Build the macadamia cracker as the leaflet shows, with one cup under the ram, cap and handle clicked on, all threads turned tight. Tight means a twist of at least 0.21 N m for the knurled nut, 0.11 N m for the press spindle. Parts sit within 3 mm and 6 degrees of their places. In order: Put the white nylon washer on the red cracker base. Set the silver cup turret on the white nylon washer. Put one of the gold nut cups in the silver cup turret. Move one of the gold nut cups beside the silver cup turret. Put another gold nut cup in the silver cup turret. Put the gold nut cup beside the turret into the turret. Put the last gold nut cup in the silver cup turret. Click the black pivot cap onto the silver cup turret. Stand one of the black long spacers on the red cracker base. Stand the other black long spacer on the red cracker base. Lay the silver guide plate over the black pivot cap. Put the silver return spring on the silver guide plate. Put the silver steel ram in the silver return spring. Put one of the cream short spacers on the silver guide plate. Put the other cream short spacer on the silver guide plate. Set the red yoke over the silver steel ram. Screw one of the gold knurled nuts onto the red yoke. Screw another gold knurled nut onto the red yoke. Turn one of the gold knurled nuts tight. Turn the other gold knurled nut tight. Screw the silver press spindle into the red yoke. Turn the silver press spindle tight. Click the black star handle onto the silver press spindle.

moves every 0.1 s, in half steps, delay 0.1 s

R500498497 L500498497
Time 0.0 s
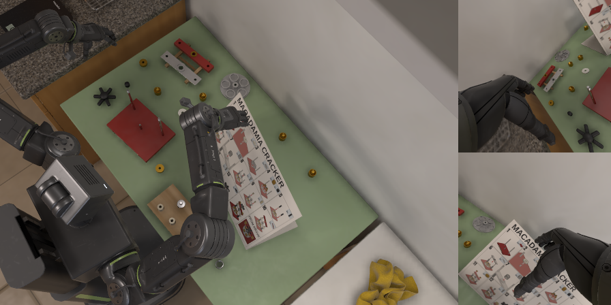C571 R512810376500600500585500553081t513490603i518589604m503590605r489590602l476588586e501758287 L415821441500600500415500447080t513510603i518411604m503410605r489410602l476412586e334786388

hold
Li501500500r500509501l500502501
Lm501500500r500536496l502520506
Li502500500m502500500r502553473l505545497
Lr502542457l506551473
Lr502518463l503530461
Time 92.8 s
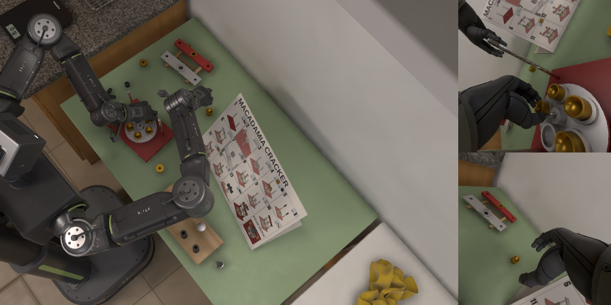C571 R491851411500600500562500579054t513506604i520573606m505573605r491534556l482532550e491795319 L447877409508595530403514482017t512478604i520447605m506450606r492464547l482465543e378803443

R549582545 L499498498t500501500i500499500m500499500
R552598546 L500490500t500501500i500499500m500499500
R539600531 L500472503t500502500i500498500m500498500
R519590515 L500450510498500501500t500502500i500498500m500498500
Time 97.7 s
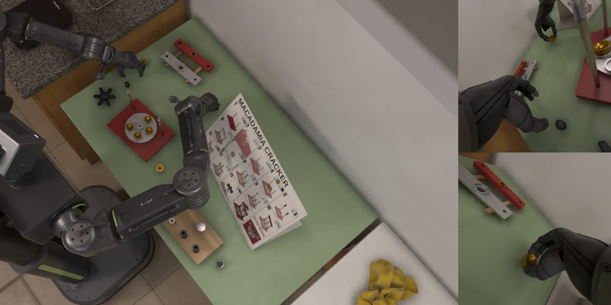C571 R495878420500600500564500577019t513521605i520554606m506553605r492534552l483533547e489812329 L432872448500600500402500480044t513489604i520432605m505432605r492466556l482468550e337803448

R361454495498512501500t501515496i499493498r500500498
R358450492498508501500r500500498l500501498
R358456485498506501500i499492498r500501498e465454547
R358466475498506501500r500501498e457442550
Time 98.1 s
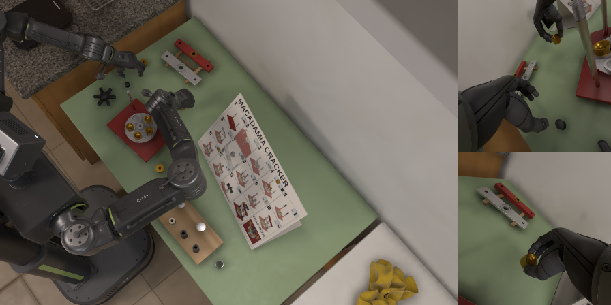C571 R474871420500600501569500572019t513522604i520554606m505553605r492533550l482533545e486806334 L431872448500600500402500480044t513489604i520432605m505432605r492466556l482468550e338803448

R358482465498508501500e446426554
R362498457498508501500e434426558
R377512458498508501500e431436558
R400524461498508501500e433454554
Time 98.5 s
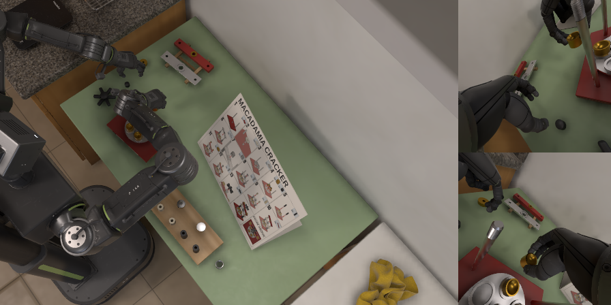C571 R451867415500600501572500569019t513522604i520553606m505553605r492534548l482534544e478795342 L431872448500600500402500480044t513489604i520432605m505432605r492466556l482468550e338803448

R430530470e450480543
R461532482e469500529
R483526491500502500500
R495516494
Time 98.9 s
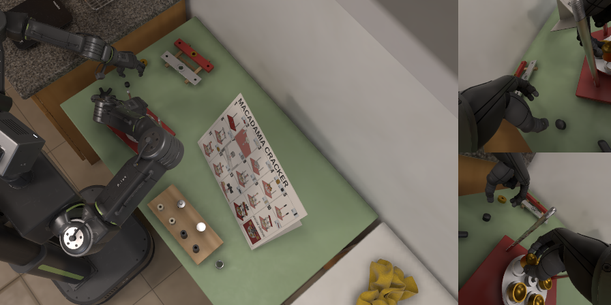C571 R437871410499600500574500567019t513522604i520553606m505553605r492534548l482534544e469790349 L431872448501600500402501480044t513489604i520432605m505432605r492466556l482468550e338803448

hold
hold
hold
hold
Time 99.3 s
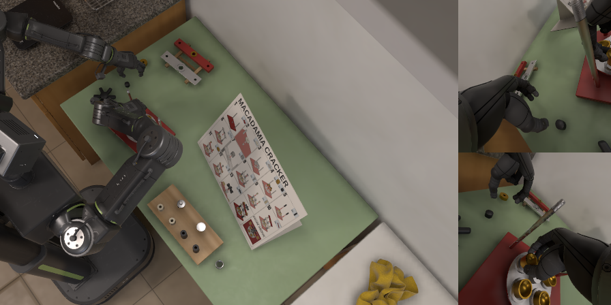C571 R437874410500600500575500566019t513522604i520553606m505553605r492534548l482534544e468791350 L431872448501600500402501480044t513489604i520432605m505432605r492466556l482468550e338803448

R499500498
hold
R499504496
R499508496
R500512497
R500512497
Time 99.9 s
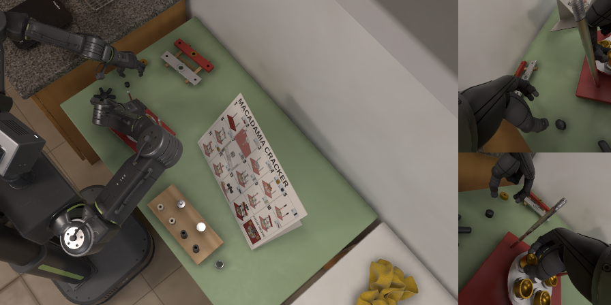C571 R437874410499600500575500566019t513522604i520553606m505553605r492534548l482534544e468791350 L431872448500600500402501480044t513489604i520432605m505432605r492466556l482468550e338803448

R500512497
R499510496e507522502
hold
R500502497
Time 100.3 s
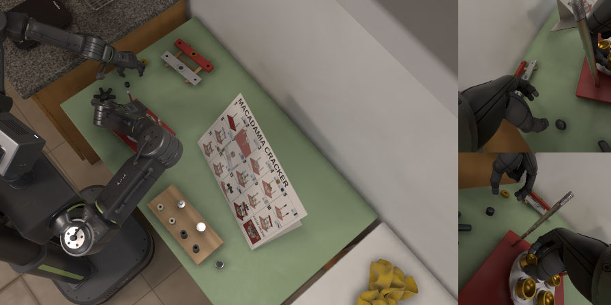C571 R437877410500600500575500566019t513522604i520553606m505553605r492534548l482534544e468793351 L431872448501600500402501480044t513489604i520432605m505432605r492466556l482468550e338803448

R500500497500500500500
hold
hold
R498498497
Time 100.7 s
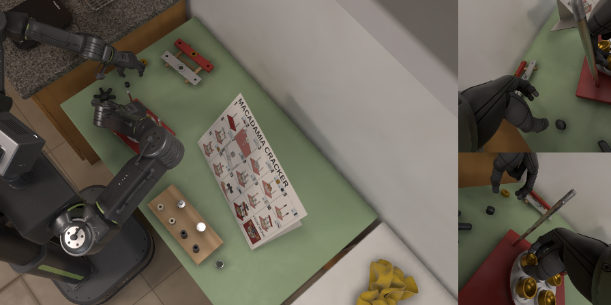C571 R437877410500600500575500566019t512522604i520553606m505553605r492534548l482534544e469795351 L431872448500600500402501480044t513489604i520432605m505432605r492466556l482468550e338803448

R495498496
hold
hold
hold
hold
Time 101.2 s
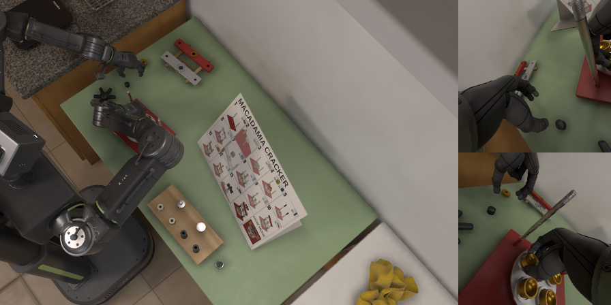C571 R436877410500600500575500566019t512522604i520553606m505553605r492534548l482534544e469795351 L431872448500600500402501480044t513489604i520432605m505432605r492466556l482468550e338803448

Rt502511497i499494498m500495498r500501499l500501499 L479510489
R499496496t501504499i499498499m500498499l500501500 L459522483
R499494496t500499500i500501500m500501500r500499500l500500501 L457530483
R498486497t500499500i500501500m500501500r500499501l500499501 L470526487498500501500
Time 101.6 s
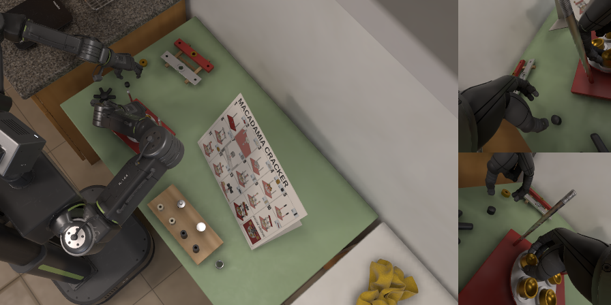C571 R436877409499600500575500566020t512521604i520554606m505554605r492535547l482535543e469795351 L428874447501600500402501480044t513489604i520432605m505432605r492466556l482468550e335804448

R500466497500498500500t500498500i500502500m500502500e498472491 L486518491
R505440496500494500500t500498500i500502500m500502500e491438482
R511408492500490500500t500495500i500507500m500506500r500500501e497414462
R518382484500486500500t500490500i500512500m500511500r500500503l500500502
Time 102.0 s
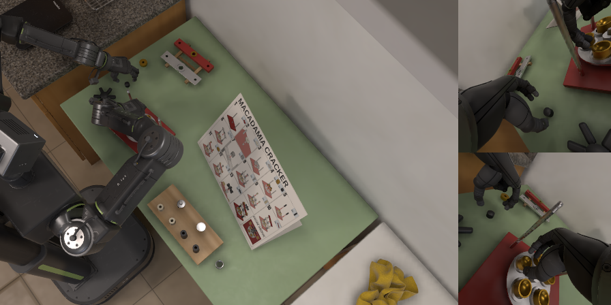C571 R437871409500600500574500568025t512519604i520556606m505556605r492534548l482534544e469791350 L425877446500600500402500480044t513489604i520432605m505432605r492466556l482468550e333806448

R534372472500484500500t500490500i500512500m500512500r500499503l500500503
R553374460500482500500t500494500r500499503
R573390447500480500500r500500502e552446380
R586404438500480500500r500501504l501499503
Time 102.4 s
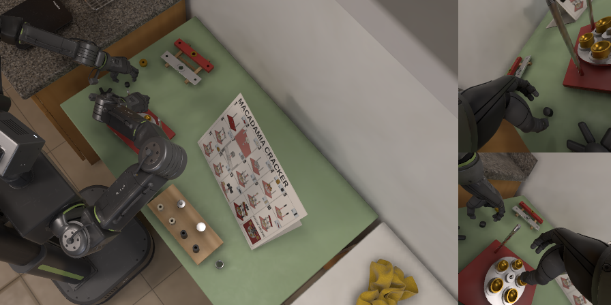C571 R442851405500600500567500574047t512509605i520569606m505569606r492533552l481534547e472777338 L425877446500600500402500480044t513489604i520432605m505432605r492466556l482468550e332806448

R597422429500480500500m501501500l501499503 L499498498
R605438423500480500500r500500502 L499498498
R610454417500480500500
R609466409499480498500
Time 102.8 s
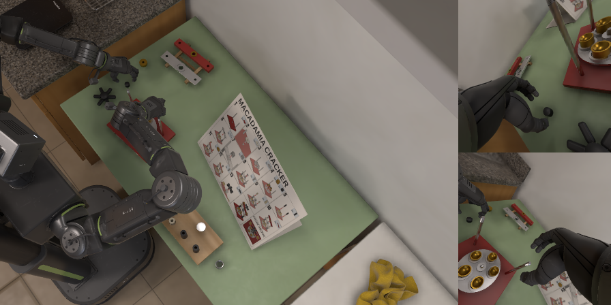C571 R458839394500600501558500581048t512509605i520570606m506570606r492534555l482533550e482773316 L425877446500600499402500480044t513489604i520432605m505432605r492466556l482468550e332806448

R607480403499478498500
R604492399499478498500
R599508392500478500500
R592520390500478500500
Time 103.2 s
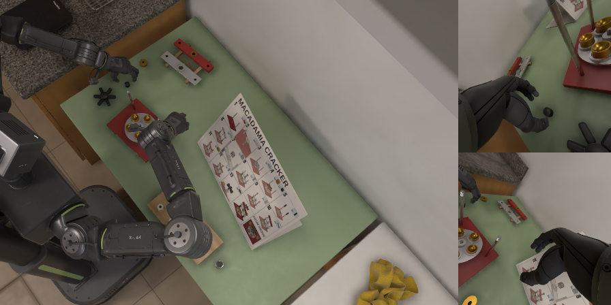C571 R476836379500600500548500588048t512509605i520570606m506570606r492534555l482533550e489780290 L425877446500600500402500480044t513489604i520432605m505432605r492466556l482468550e332806448

R585534388499478498500
R577542386499478498500
R568546381499478498500
R557548376499480498500
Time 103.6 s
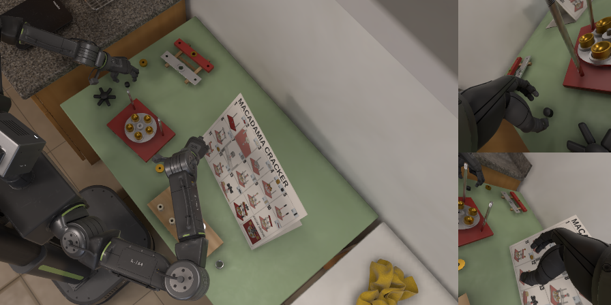C571 R490841361500600501537499593048t512509605i520570606m506570606r492534555l482533550e488794266 L425877446500600500402500480044t513489604i520432605m505432605r492466556l482468550e332806448

R542548370499482498500
R530546367497482500500
R514542364497484500500
R502540360497488500500e402606411
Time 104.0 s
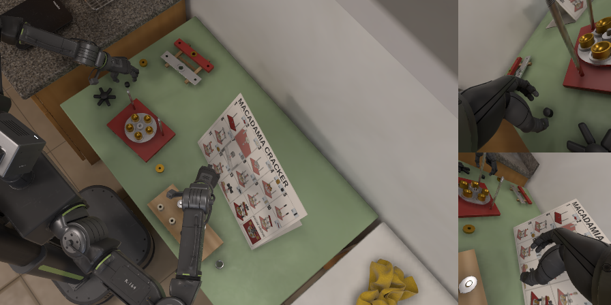C571 R497849340500600501527499596048t512509605i520570606m506570606r492534555l482533550e479809246 L425877446500600500402500480044t513489604i520432605m505432605r492466556l482468550e332806448

R488538361499490498500e388606419
R479536363500492500500e380588428
R474534367498492501500e375556434
R472532371497494500500e379516444
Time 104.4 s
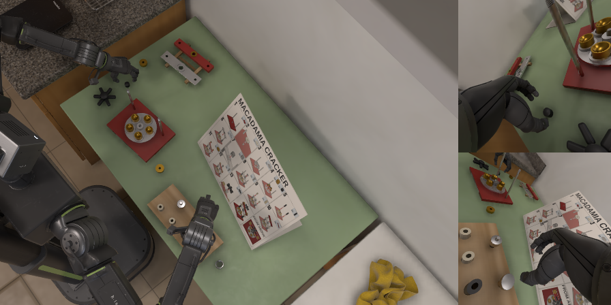C571 R496855318500600502521498598048t512509605i520570606m506570606r492534555l482533550e461826232 L425877446500600500402500480044t513489604i520432605m505432605r492466556l482468550e332806448

R476526385496494501500e395498454
R480522405496494501500e416484466
R488520434497494500500e444482480
R493518460497492500500e466482485
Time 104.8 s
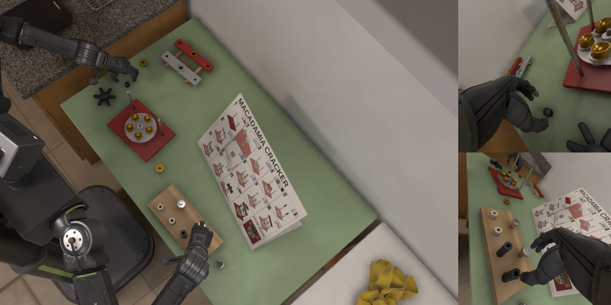C571 R492860300500600501518499598048t512509605i520570606m506570606r492534555l482533550e443829223 L425877446500600500402500480044t513489604i520432605m505432605r492466556l482468550e333806448

R495512481e489486496
R497506492e499490498
hold
hold
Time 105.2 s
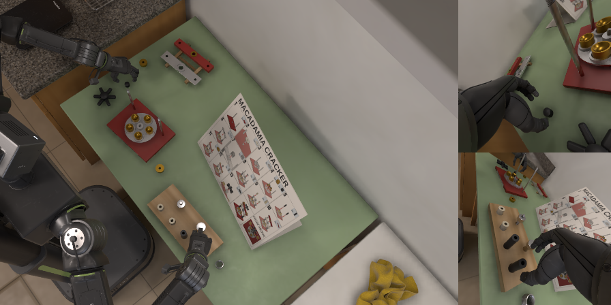C571 R492862297500600500515500599048t512509605i520570606m506570606r492534555l482533550e438827222 L425877446500600500402500480044t513489604i520432605m505432605r492466556l482468550e333806448

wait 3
L498500501
R498498501 L497500502
hold
hold
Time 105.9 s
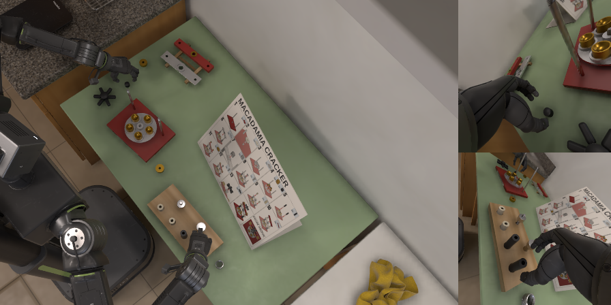C571 R492862297500600500515500599048t512509605i520570606m506570606r492534555l482533550e438826221 L425877446500600500402500480044t513489604i520432605m505432605r492466556l482468550e333806448

R497500500
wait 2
L499510498t500495500i499505500m500505500
L499520498
L499530498t500495500i500505500m500505500
